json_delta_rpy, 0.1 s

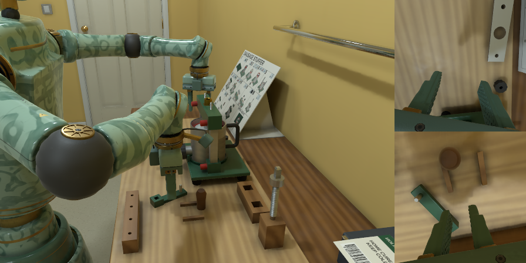R 443 -201 69, 0 0 -100, 0 -100 0, 25. L 581 231 119, -1 0 -100, 93 -37 -1, 52. Base. Camera 412 -822 485, 14 91 -39, 99 -15 -1

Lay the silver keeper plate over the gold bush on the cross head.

{"left": {"position": {"x": 18.9, "y": 11.1, "z": -7.7}, "rotation": {"roll": -0.2, "pitch": 0.0, "yaw": 2.9}}}
